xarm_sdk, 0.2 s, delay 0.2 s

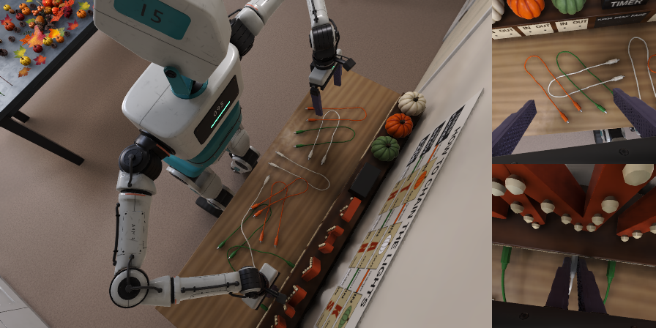R 529 -348 37, 30 -2 -95, -5 -100 0, 11. L 366 310 218, 26 0 -97, 0 -100 0, 128. Base. Camera 482 -269 1123, -24 23 -94, 84 53 -9
right.set_servo_cartesian([529.1, -348.4, 37.0, 179.7, -17.7, -2.9])
right.set_gripper_position(76)
left.set_servo_cartesian([365.9, 309.8, 218.4, 179.9, -15.1, -0.2])
left.set_gripper_position(850)
base.move(0.0, 0.0, 0.0)

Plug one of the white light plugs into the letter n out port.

right.set_servo_cartesian([527.0, -348.1, 38.1, 179.9, -16.2, -3.0])
right.set_gripper_position(0)
left.set_servo_cartesian([367.7, 309.4, 218.0, 179.9, -15.0, -0.2])
base.move(0.4, 0.0, 0.0)
